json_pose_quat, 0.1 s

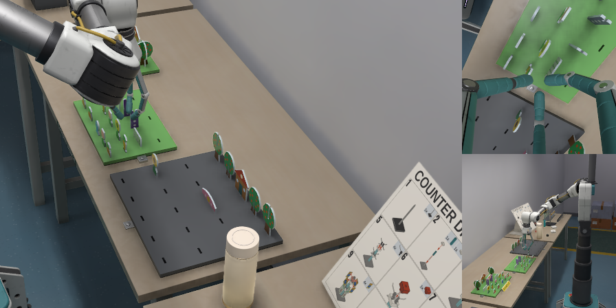R 490 -52 97, 4 -1 -100, 100 -6 4, 18, tips 0 -16 199, 13 8 199, -12 8 199. Base. Camera -99 -1442 1124, 43 67 -60, 86 -50 5
{"arm": {"position": [0.490, -0.052, 0.097], "rotation": [0.018, 0.729, 0.684, 0.011], "gripper": 0.018, "thumb": [0.000, -0.016, 0.199], "index": [0.013, 0.008, 0.199], "middle": [-0.012, 0.008, 0.199]}, "base": [0.000, 0.000, 0.000]}

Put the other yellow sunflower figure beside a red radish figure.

{"arm": {"position": [0.500, -0.123, 0.103], "rotation": [0.006, 0.738, 0.675, 0.002], "index": [0.014, 0.008, 0.199], "middle": [-0.013, 0.008, 0.199]}}
